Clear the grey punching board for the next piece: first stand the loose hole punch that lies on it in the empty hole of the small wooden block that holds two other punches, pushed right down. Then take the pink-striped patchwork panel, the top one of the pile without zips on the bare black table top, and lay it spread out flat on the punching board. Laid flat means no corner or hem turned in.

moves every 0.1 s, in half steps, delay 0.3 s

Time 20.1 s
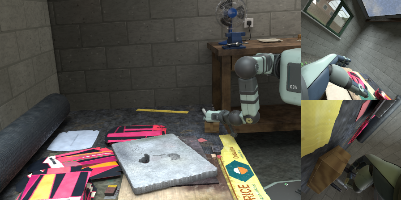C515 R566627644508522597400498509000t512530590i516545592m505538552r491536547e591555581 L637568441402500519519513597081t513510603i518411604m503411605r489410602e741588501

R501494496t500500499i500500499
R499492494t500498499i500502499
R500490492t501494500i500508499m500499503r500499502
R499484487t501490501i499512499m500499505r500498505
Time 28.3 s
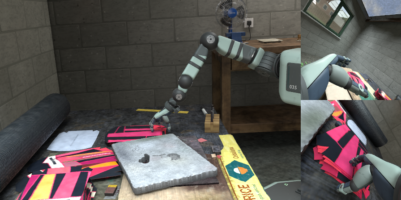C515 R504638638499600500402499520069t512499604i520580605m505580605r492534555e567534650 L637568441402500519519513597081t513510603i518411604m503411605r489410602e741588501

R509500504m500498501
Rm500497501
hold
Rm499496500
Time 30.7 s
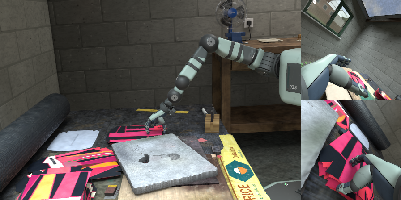C515 R497637630500600500402500519068t512499604i520580605m506579605r492534555e565536644 L637568441402500519519513597081t513510603i518411604m503411605r489410602e741588501

hold
R502502500
hold
R502502502
R505502503m499500500
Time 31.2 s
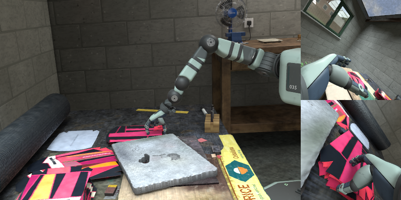C515 R497638630500600500402500519068t512499604i520580605m506580605r492534555e565536643 L637568441402500519519513597081t513510603i518411604m503411605r489410602e741588501

R509502504
R517502508500500500500m499499500
R522502511
R526502512500500500500m500497500
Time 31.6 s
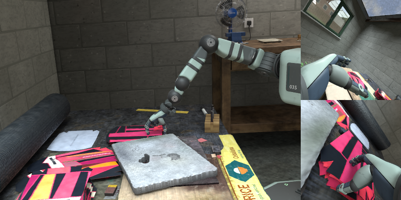C515 R498638630500600500402500519069t512499604i520580605m506581605r492534555e565537643 L637568441402500519519513597081t513510603i518411604m503411605r489410602e741588501

R526504512
R524502511
R524502511m499496501
R522504511500500500500i500499500
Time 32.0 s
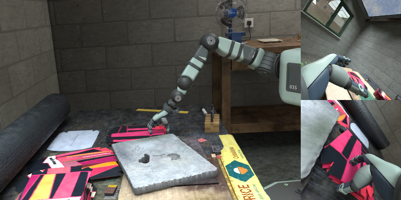C515 R502638632499600500402499518069t512499604i520580605m505582605r492534555e566535645 L637568441402500519519513597081t513510603i518411604m503411605r489410602e741588501

R521502509m499496501
R519502508
R513504507500500498500m500495500
hold
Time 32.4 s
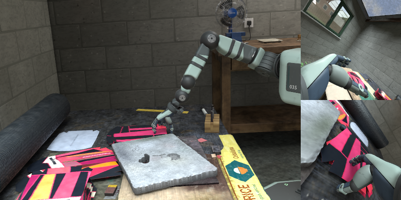C515 R506638633499600500402499518069t512499604i520580605m505581605r492534555e567533648 L637568441402500519519513597081t513510603i518411604m503411605r489410602e741588501

hold
R503502503
hold
R503502503500500500500t500503500i500497500
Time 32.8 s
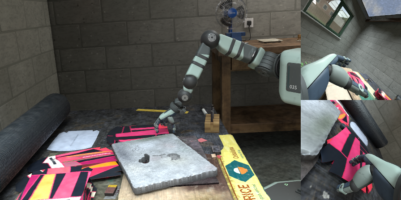C515 R509639634498600500402498518068t512499604i520579605m505580605r492534555e567532649 L637568441402500519519513597081t513510603i518411604m503411605r489410602e741588501

R506502501502500511500t500507500i500493500m500495500
R510502500503500523500t500510500i500490500m500492500
R513500499505500532500t500511500i500489500m500490500
R513500499507500534500t500511500m500489500
R513500499506500536500t500505500i500495500m500490500
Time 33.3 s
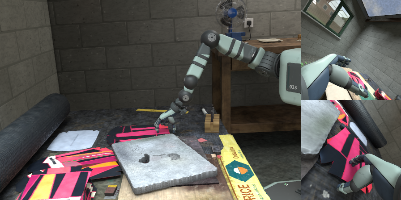C515 R510639635495600501402495518063t512502604i520576605m505578605r492534555e567532648 L637568441402500519519514597081t513510603i518411604m503411605r489410602e741588501

R512500501506502536500t500503500i500495500m500495500
R512500501506502536500t500503500m500497500
R510502500506500536500i500499500e478566487
R504504499504498528500t500499500i500499500e482564498
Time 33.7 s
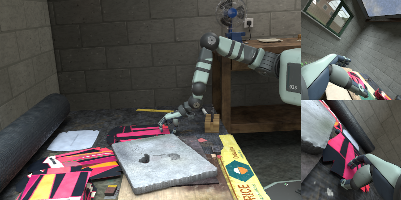C515 R511639634471595506406470517039t513514604i520566605m505565605r492534555e566535643 L637568441402500519519513597081t513510603i518411604m503411605r489410602e741588501

R497506503502500517500t501500500i500501500
R491504504t500506499i500497500m500497499r500500499
R487506505t501511498i500495499m500495498r500500497
R482502506t501513497i500493499m500493498
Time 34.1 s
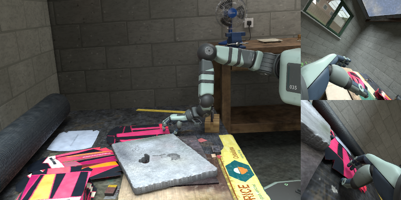C515 R513639634449585509416448515034t513516604i520563605m505563605r492534555e561547639 L637568441402500519519513597081t513510603i518411604m503411605r489410602e741588501

R485498505t500496501i500502500m500502501r500500501
R487496503i500504501
R489498504t499491502
R493498503
